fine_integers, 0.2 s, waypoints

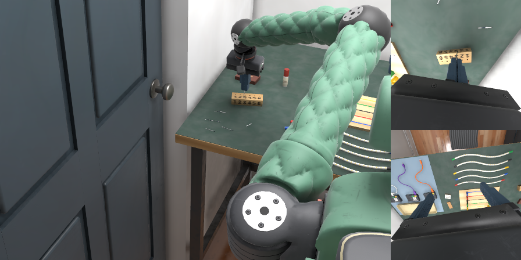R 734 -44 321, 0 0 -100, 0 100 0, 110. L 938 427 78, 17 -3 -98, 19 98 0, 0. Camera -685 177 1056, 79 20 -58, 26 -97 2
73398,-4412,32084,9,-31399,9,11000,93772,42739,7816,2829,29535,-203,43

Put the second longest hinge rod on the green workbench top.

73387,-4432,32086,9,-31408,17,11000,92622,42589,7332,3996,30914,18,67
